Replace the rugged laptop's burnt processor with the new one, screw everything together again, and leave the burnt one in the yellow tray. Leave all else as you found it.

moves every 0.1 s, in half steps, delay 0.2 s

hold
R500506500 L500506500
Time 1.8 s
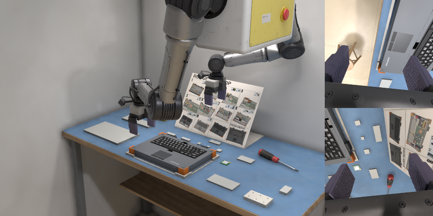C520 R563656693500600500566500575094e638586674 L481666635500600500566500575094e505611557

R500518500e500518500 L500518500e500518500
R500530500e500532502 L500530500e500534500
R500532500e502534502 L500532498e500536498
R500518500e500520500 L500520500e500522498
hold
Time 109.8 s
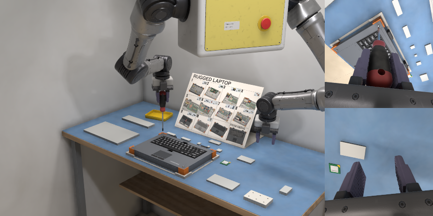C520 R610681637506598517595500468052e659605574 L502657699500600500600500504031e473596624

L500500498500618500500
L500500498500616500500
L500502500500616500500
L500504500500616500500
L500506498498616500500
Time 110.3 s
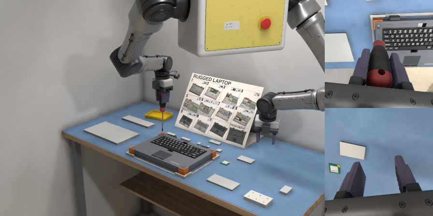C520 R610681637506598517595500468052e659605574 L502657699500600500551500414031e468590628

L498506498498608500500
L500502500500570500500
L500502500
L500500500500504500500
hold
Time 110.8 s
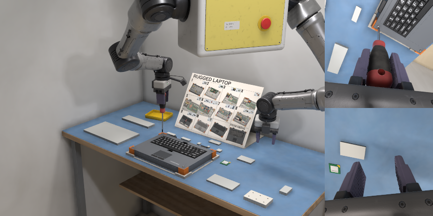C520 R610681637506598517595500468052e659605574 L502659699500600500461500408031e466587630

hold
L500508500
L500514500500498500500
L500514500500490500500e504500502
L500506500500476500500
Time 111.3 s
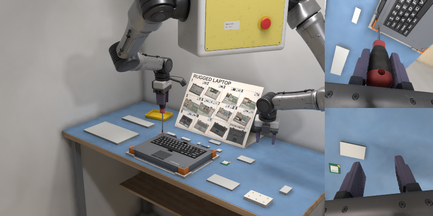C520 R610681637506598517595500468052e659605574 L502660699500600500459500409031e466587630

L498504500500438500500
L500504500500402500500
L500502500500386500500
L500502500500380500500
L498504500500380500500
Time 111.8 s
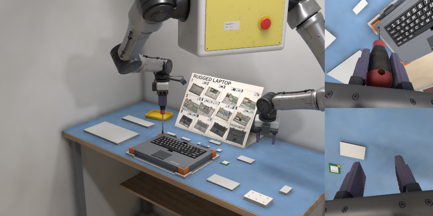C520 R610681637506598517595500468052e659605574 L502661699500600500511500401031e468589629

L498504500500380500500e513516490
L498504500500380500500
L500504498500380500500
L500504498500382500500
L500504498500382500500
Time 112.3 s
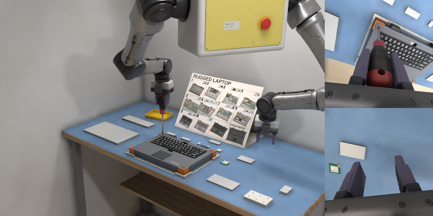C520 R610681637506598517595500468052e659605574 L501661700500600500594500465031e471593627

L500504498500380500500
L500504498500380500500e519518490
L500504498500380500500
L500504498500382500500
L502504498500382500500
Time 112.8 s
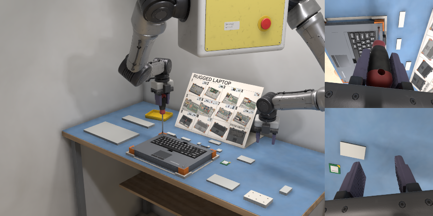C520 R610681637506598517595500468052e659605574 L501661700500600500574500567031e476599623

L502504498500388500500
L500504498500428500500
hold
hold
hold
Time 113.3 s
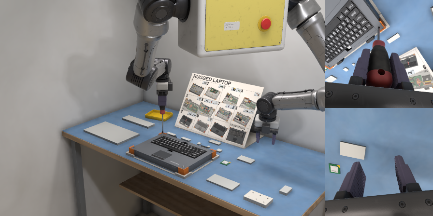C520 R610681637506598517595500468052e659605574 L501661699500600500498500600031e483603621

L500492498500508500500
L497482494500522500500
L484480482500560500500e456498487
L468486466500598500500e428498472
L447494442500618500500e406500455
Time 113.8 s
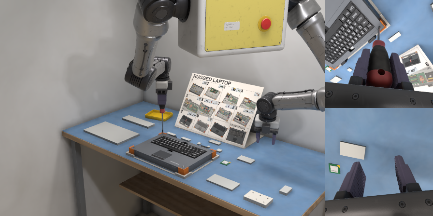C520 R610681637506598517595500468052e659605574 L501658698500600500510500599031e482603620

L435500425498624498500
L425502414498622498500
L423500411498622500500
L423500411498622500500
L430502418498622500500
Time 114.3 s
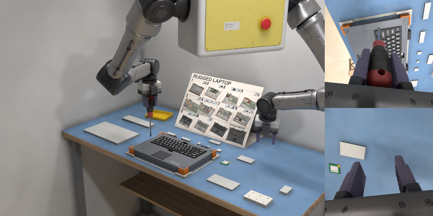C520 R610681637506598517595500468052e659605574 L485657681500600501593500538031e458602607

L441506433498622500500
L456510449498614500500e440456471
L475508473498572498500
L491504491500526498500
L502502500500504500500
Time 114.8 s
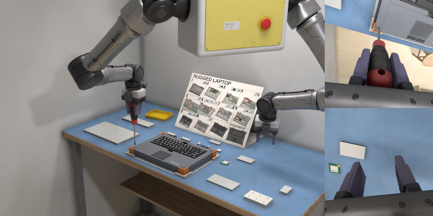C520 R610681637506598517595500468052e659605574 L470659663500600500578500438031e436592593

L502502500
hold
hold
L500508500
L500516500500498500500
L500514500500490500500
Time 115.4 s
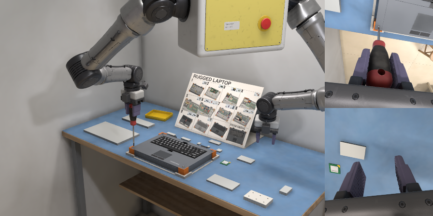C520 R610681637506598517595500468052e659605574 L469659662500600500575500434031e434591592

L498508500500474500500
L498504500500438500500
L498504498500402500500
L498504498500384500500
L498504498500382500500
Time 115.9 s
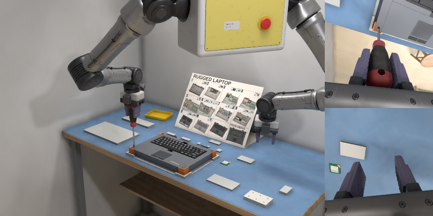C520 R610681637506598517595500468052e659605574 L469661663500600500588500452031e436593591

L500504498500382500500
L500504498500380500500
L500504498500382500500e530530484
L500504498500382500500
L500504498500380500500
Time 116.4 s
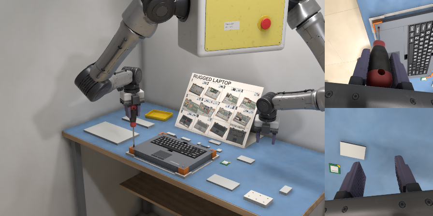C520 R610681637506598517595500468052e659605574 L469661663500600500584500554031e443602586

L500504498500380500500
L500504498502382500500
L500504498502382500500e551530486
L500504498502380500500
L500504500502380500500
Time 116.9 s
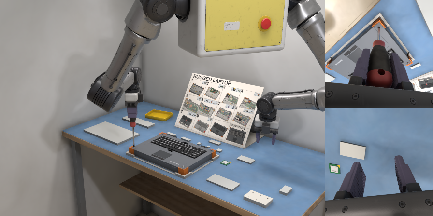C520 R610681637506598517595500468052e659605574 L469661663500600500491500600031e455610582

L500504500502382500500
L500504500502390500500
L500504498502428500500
hold
hold
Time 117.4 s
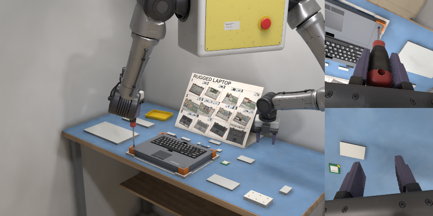C520 R610681637506598517595500468052e659605574 L469661662500600499409500541031e471618581

hold
L500494500500506500500
L498486500500522500500
L498484500500562500500
L498490502500600500500
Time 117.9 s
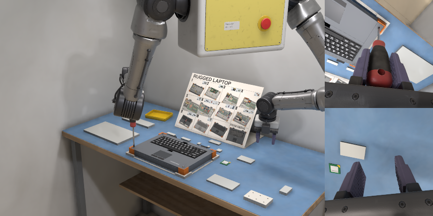C520 R610681637506598517595500468052e659605574 L469661662500600500405500531031e473618581

L498494502500618500500
L498494502500620498500e430468506
L500494502500620498500
L498494502500620498500
L500496502500622500500
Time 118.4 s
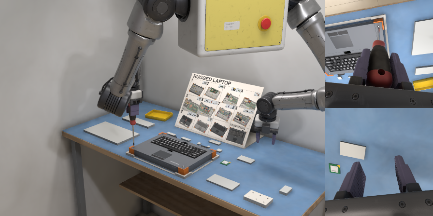C520 R610681637506598517595500468052e659605574 L469658662500600500462500592031e459613581

L500498502500622500500
L500498500500622500500e452462518
L500500500500620500500
L500500500498620500500
L502500500498622500500
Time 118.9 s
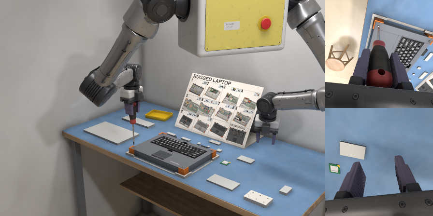C520 R610681637506598517595500468052e659605574 L469658663500600500567500574031e445604585

L502498502500622498500
L502498500500622498500
L500498500500622500500
L500500500500622500500
L500500498500622500500
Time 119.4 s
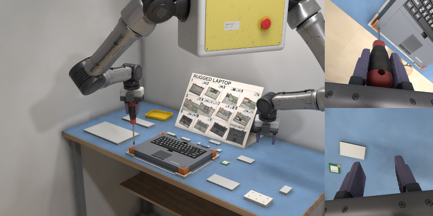C520 R610681637506598517595500468052e659605574 L469658663500600500596500472031e437595589

L500498498500622500500
L500498498500622500500
L500500500500620500500e483466522
L500500498500620500500
L498498500500622500500
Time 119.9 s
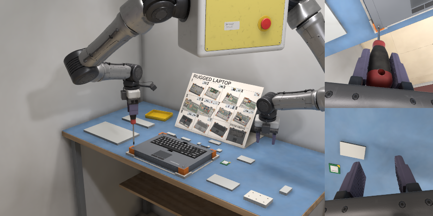C520 R610681637506598517595500468052e659605574 L469658662500600500516500401031e431587594

L498498498500622500500
L498500500500622500500
L498502500500622500500
L498504500500622500500
L498506500500622500500
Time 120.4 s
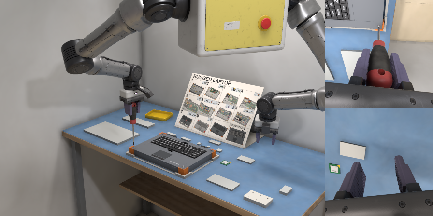C520 R610681637506598517595500468052e659605574 L469658662500600500418500443031e428579599

L498506500500614500500
L500502502500572500500
hold
L500500500
L500500500500500500500
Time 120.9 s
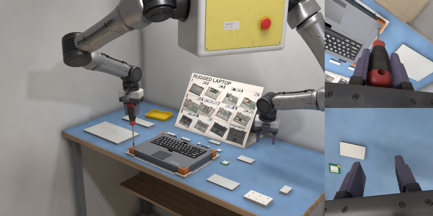C520 R610681637506598517595500468052e659605574 L469659662500600500407500536031e427574603

L500500500
hold
L500508500
L500514500500498500500
L502514500500490500500
L500508500500476500500
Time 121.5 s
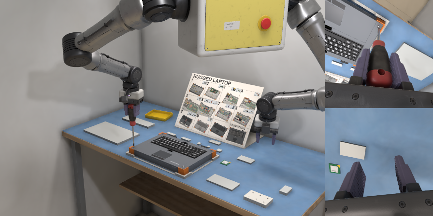C520 R610681637506598517595500468052e659605574 L469660662500600500407500538031e427575603

L500502500500438502500
L502502500500400502500
L502502500502382502500
L500502500502378500500
L500502500502376500500e506522483
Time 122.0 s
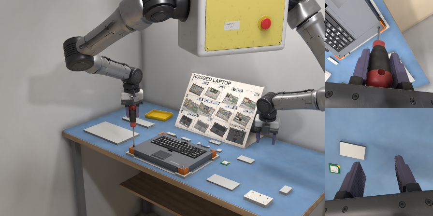C520 R610681637506598517595500468052e659605574 L469661662500600500401500484031e429578602

L500502502500376500500
L500502502500378500500
L500502502500378500500
L500502500502378502500
L498502500500376502500
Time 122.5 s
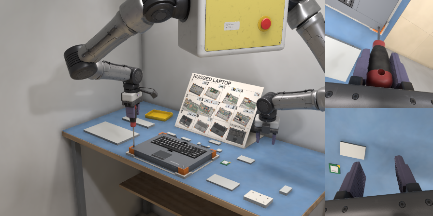C520 R610681637506598517595500468052e659605574 L469661662500600500471500404031e431585597

L498502500500376500500
L498502500500378500500
L498502500500378502500
L498502500500378500500
L498502500500378500500
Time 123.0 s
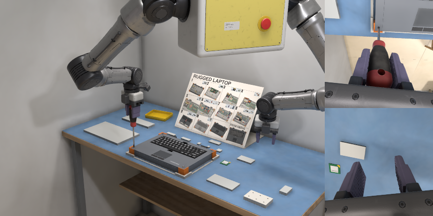C520 R610681637506598517595500468052e659605574 L469661662500600500574500433031e435592592

L498502500500378500500e526528483
L500502500500378500500
L498502498500378500500
L500502498500378500500
L500502498500378500500
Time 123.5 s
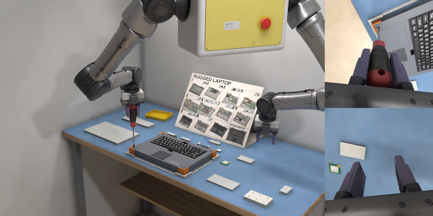C520 R610681637506598517595500468052e659605574 L469661663500600500593500538031e442600587

L500502498500378500500
L500502498500378500500e545532487
L500502498500378500500
L500502500500378500500
L500502500500378500500
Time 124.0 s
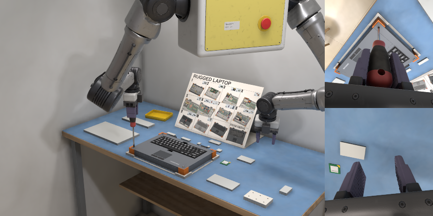C520 R610681637506598517595500468052e659605574 L469661662500600500506500600031e453609582

L500502498500378500500e564530494
L500502498502378500500
L500504498502386500500
L502504500500428500500
L500504500500474500500
